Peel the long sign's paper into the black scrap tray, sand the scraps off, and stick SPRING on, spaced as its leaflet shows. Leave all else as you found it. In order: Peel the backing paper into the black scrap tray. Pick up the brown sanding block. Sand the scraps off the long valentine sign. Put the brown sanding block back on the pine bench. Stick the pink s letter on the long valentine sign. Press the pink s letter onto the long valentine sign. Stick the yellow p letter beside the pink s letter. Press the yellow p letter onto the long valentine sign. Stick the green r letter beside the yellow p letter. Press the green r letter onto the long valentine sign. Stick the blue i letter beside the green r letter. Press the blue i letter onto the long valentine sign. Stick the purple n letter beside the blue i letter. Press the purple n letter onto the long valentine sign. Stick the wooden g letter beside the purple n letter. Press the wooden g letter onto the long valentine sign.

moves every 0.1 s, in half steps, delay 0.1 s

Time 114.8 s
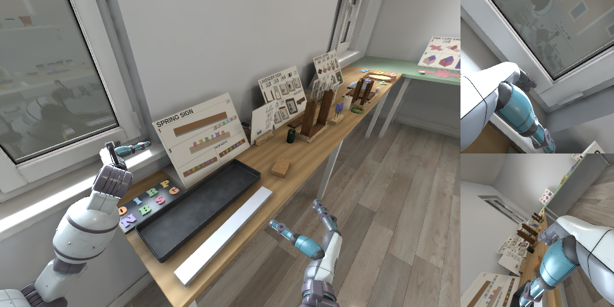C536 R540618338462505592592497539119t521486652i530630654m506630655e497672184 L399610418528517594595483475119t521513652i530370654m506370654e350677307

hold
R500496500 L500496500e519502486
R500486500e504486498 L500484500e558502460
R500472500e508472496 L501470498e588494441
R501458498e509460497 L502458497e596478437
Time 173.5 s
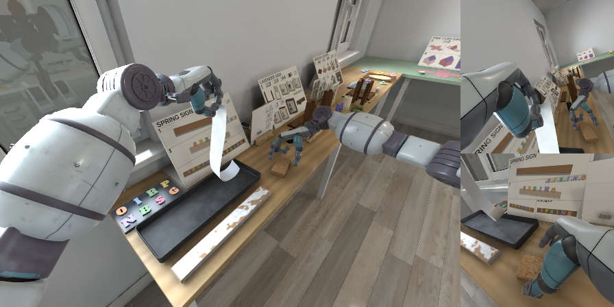C536 R553644431468574441411499546059t522503653i522612655m509555593e658599361 L487562390544581539473554420000t524452634i528435635m509444578e426577247

R498534499 L453576505497500498500
R500524500t500501500i500499500 L451578491497498498500
R500514500t500505500i500496500 L452578475e503526453
L454576464e503526446
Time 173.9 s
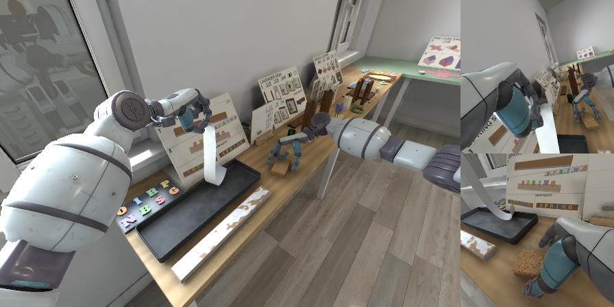C536 R553650431468574441411499546059t522504653i522612655m509555593e656601360 L477578390546581537474552419000t524452634i528435635m509444578e427583241

Rt500505500i500496500 L456576458e502526443
Rt500504500i500496500 L456576458e505528446
Rt500504500i500496500 L456576458e507526447
Rt500504500i500496500 L456574458e509524451
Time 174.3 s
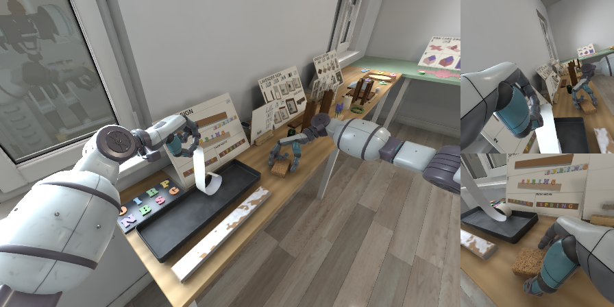C536 R553651431468574441411499546050t522510653i522606655m509555593e656601360 L468593382546581537474552419000t524452634i528435635m509444578e428589230

Rt500504500i500496500 L457576456499502502500e509522455
Rt500504500i500496500 L456574458498502503500
Rt500504500i500495500 L459570460496502502500
R500500500t500504500i500495500 L461568461496504502500
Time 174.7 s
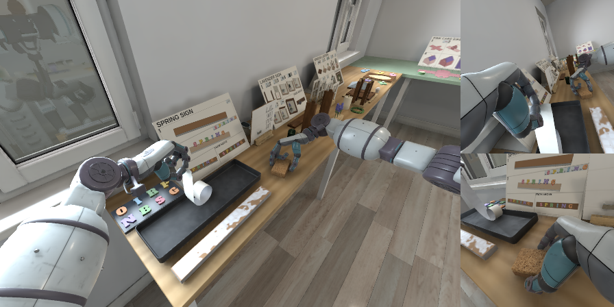C536 R553651431468574441411499546043t522514653i522602655m509555593e656601360 L459608373545581537473552419000t524452634i528435635m509444578e430593221

Rt500504500i500495500 L461566461495504504500
Rt500504500i500495500 L459564460494504506500
Rt500504500i499500500 L459564460494504506500e501502474
Rt500502500i500497500m500500499 L461564461495504504500e501502477
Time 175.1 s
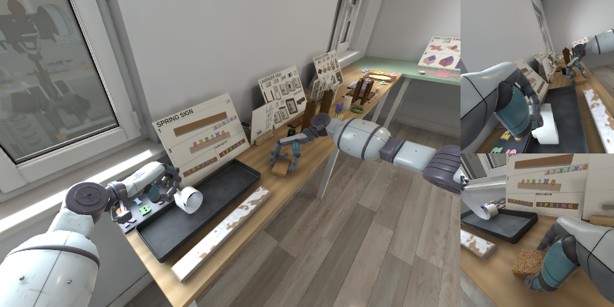C536 R553651431468574441411499546038t522517653i521597655m509555593e656601360 L451622365544584533469548418000t524452634i528435635m509444578e432596215

Rt500506499i501493499m500500496 L461564461495504504500
Rt501510499i502487499 L461564461496504507500
Rt501511499m500500496 L468562469
Rt500513499i501487499m500500496 L478554478498502503500t502487493
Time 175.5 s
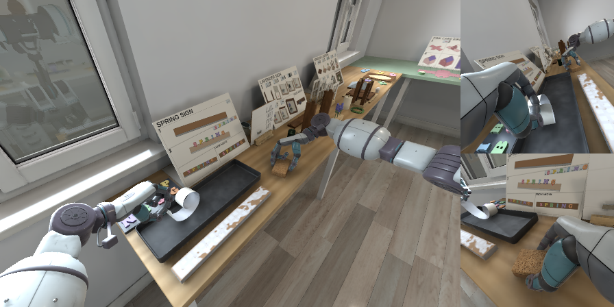C536 R553651431468574441411499546036t522518653i522596655m509555590e656601360 L443635357542586530465545418000t524452634i528435635m509444578e433597211

Rt500513499m500500496 L489542488t501495496i501504496m500500503
Ri501488498m500500496 L494528494t501508499i499488499m500500507
Rm500500496 L498514499t500519501i497477500m500501513
Lt501520500i497475501
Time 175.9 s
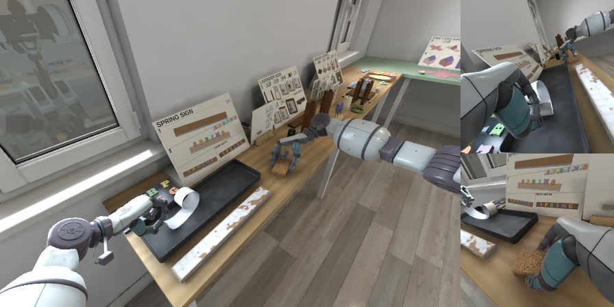C536 R553651431468574441411499546036t521518653i521595655m509555585e656601360 L441643354542586529465545418000t524455632i528430634m509445583e435600211

Rm500500496 L500500500t500514501i498485501
Li499495500m500500503
Rm500500497
Rm500501497 L500496500497498501500
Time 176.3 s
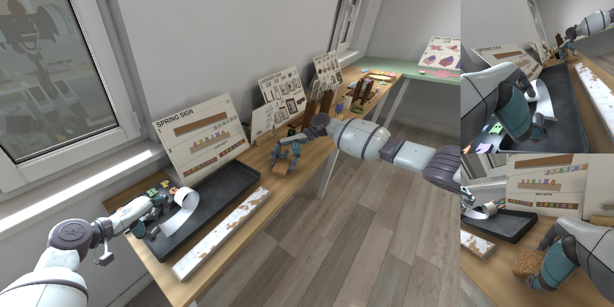C536 R553651431468574441411499546036t521518653i521595655m509555581e656601360 L441643354541586529465544418024t524472633i525410635m509446592e435599211

L498480496497494501500
L496460495494488501500e479472474
L494440491493482500500e470456463
L493426488490478500500
